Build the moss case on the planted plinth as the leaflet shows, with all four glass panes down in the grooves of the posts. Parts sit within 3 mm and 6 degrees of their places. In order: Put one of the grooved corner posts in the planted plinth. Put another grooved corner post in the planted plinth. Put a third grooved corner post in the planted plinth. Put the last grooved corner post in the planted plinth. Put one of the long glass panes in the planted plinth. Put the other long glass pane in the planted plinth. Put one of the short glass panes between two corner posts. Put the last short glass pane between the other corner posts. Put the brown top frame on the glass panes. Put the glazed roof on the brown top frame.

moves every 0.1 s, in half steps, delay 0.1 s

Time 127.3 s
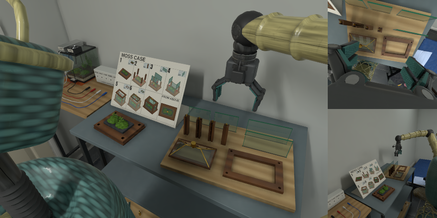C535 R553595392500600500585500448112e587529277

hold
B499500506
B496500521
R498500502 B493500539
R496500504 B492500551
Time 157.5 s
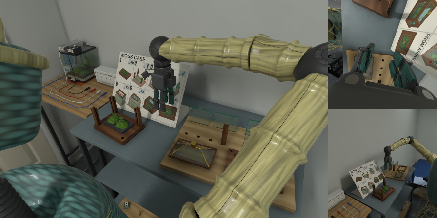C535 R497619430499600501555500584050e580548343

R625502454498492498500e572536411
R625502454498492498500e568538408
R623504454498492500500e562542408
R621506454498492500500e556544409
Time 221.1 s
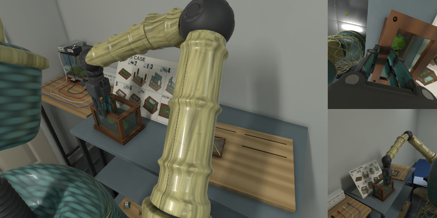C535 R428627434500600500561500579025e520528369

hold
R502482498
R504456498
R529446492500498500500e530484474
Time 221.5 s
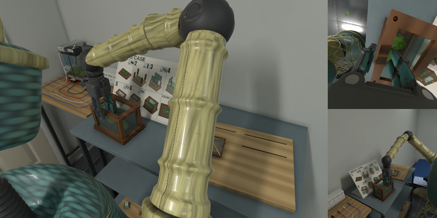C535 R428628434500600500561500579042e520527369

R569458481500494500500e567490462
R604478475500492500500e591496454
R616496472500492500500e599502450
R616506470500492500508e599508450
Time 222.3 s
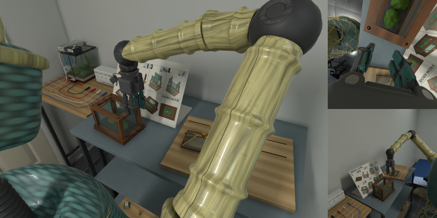C535 R467620424500600500553500585050e554528349

R618512470500492500500e589528434
R618512470498492498500e585530433
R618512470498492498500e579536431
R618512472500492498500e577538427
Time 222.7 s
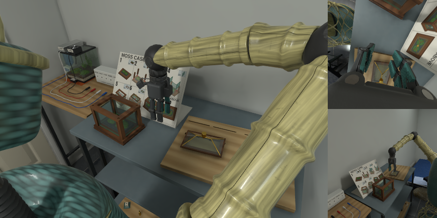C535 R493622417499600500548500588050e574534334

R618512472500490498500e573542427
R614514471498492498500e567544428
R608518473498492498500e559544432
R590522478e548540443
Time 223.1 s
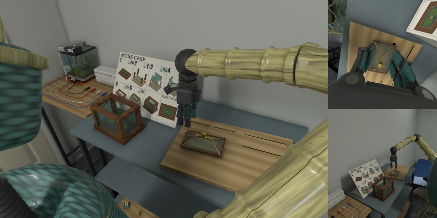C535 R518625411499600500542500591050e590543317

R563524484500496498500
R537520492
R514510497
hold
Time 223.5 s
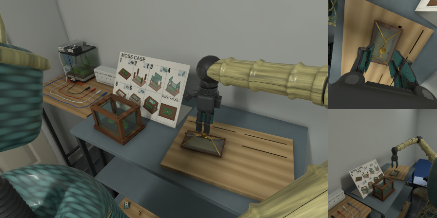C535 R533630407499600501539500592050e598550308

hold
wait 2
R498498500
R496498502
R496498502
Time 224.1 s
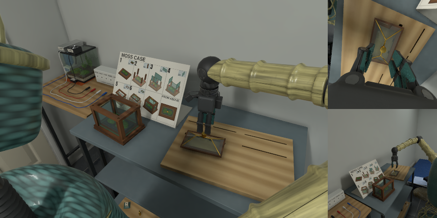C535 R533630407500600500539500592050e598550308

hold
hold
R496524504500498500484
R494550506
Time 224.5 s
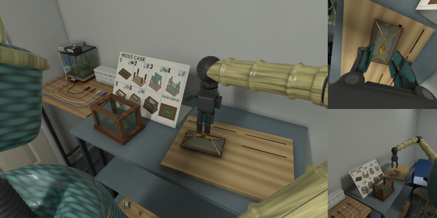C535 R533630407500600500539499592050e598550308

R496560504
R498550500e507520516
R500528498
hold
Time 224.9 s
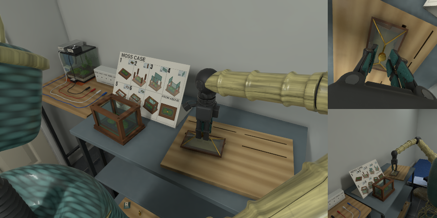C535 R532642408500600500538500592034e599553312

hold
R498498502500500500466
R498500500
hold
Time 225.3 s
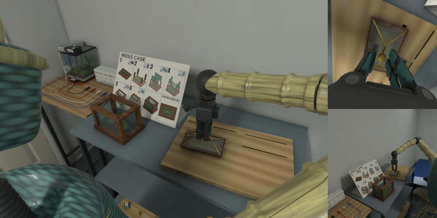C535 R532642408500600500538500592030e599554313

R500500500
hold
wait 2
R500482500
R498462500
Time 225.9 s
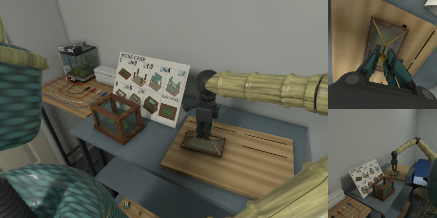C535 R532642408500600500538500592018e599554312

R494438502500502500500
R486420505e487474491
R467404512500502500500e476464504
R447404521500504500500e461452521
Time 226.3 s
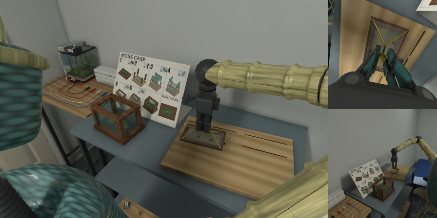C535 R532633408500600500539500592018e597549310

R420418531500506500500e443442542
R401440538500506500500e434444560
R391464543500508500500e427450571
R387480543500510500500e423458575
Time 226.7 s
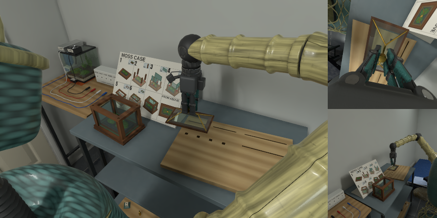C535 R516613414500600500542500591018e586538318

R385490543500508500500e421466577
R383490544502508502500e419470575
R383490544502510502500e415472571
R383490544502508502500e411476570
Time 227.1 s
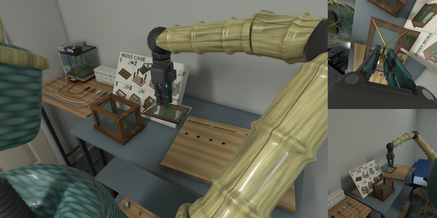C535 R494609423501600500548500588018e568529335

R383492544500508502500e409482568
R383492544500508500500e405486566
R385492545502510500500e406490560
R385494545502510502500e404494556
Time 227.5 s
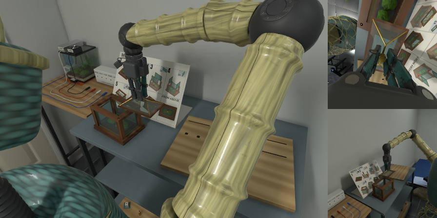C535 R466607434500600499554501584018e548525350

R389498541502508502500e406498552
R399504539502508500500e413504548
R428514529
R457522517502504502500
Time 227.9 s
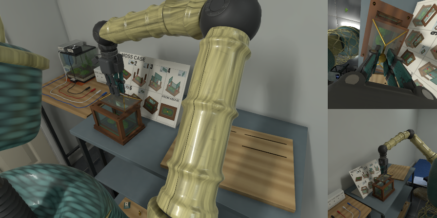C535 R442607443500600500559500581018e528524362

R484516507
R496504502
hold
hold
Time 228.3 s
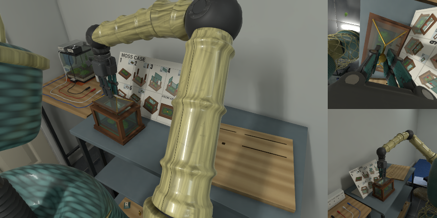C535 R436610445499600501561500580018e523526366

hold
R502498500
R504498500
hold
hold
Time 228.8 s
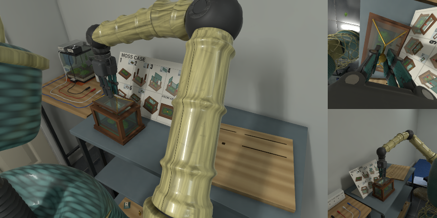C535 R436610445499600501561500580018e523526366

hold
R500502500
R500504500
R500512500
R500518498
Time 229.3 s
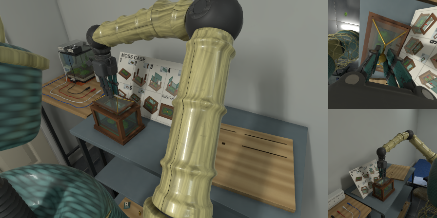C535 R437610445499600501561500580018e523526366

R500520498
R500516500
R500508500
R500502500498500498500
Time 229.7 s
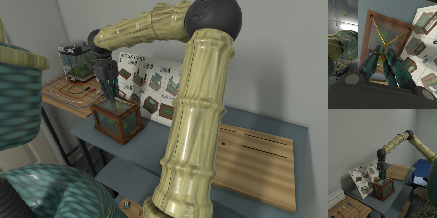C535 R437614445499600501561500580018e523526366

hold
R498502500500500500500
hold
hold
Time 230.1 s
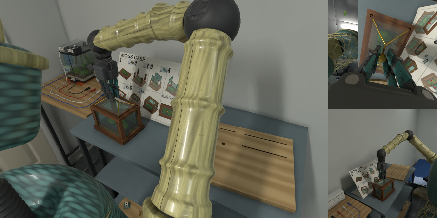C535 R437615445500600500561500579018e522527367

R498502500500500500532
hold
R500502500
hold
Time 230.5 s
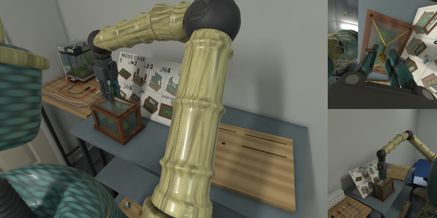C535 R437615445500600500561500579030e522527367

R500496498
R498478500
R498454500500500500530e503492490
R500432500e503486486
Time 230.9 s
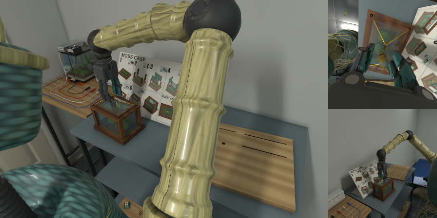C535 R437614445500600500561500579050e522526366

R502422500e499482482
R500418500e495480480
R498426500e493482484
R500440502e493486488
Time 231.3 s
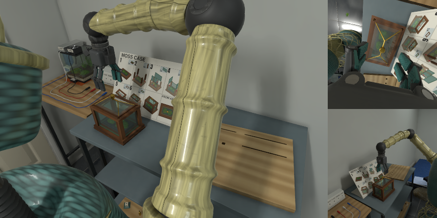C535 R437597445500600500561500579080e522523362

R500456500e495490492
R500478500
hold
hold
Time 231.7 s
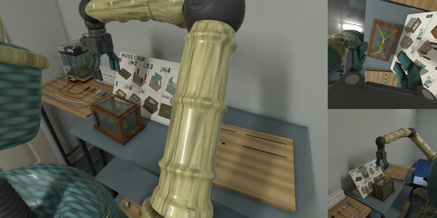C535 R437587445500600500561500579080e521520360

R500500500
hold
hold
R498500500
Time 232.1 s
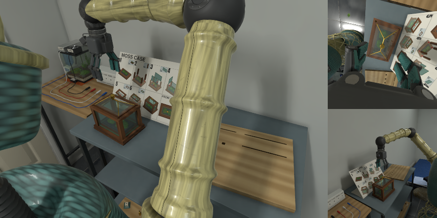C535 R437587445500600500561500579080e521520360

hold
hold
R498500500
hold
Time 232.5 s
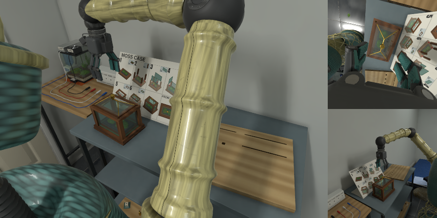C535 R436587445500600500561500579080e521520360

hold
hold
hold
hold
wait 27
done
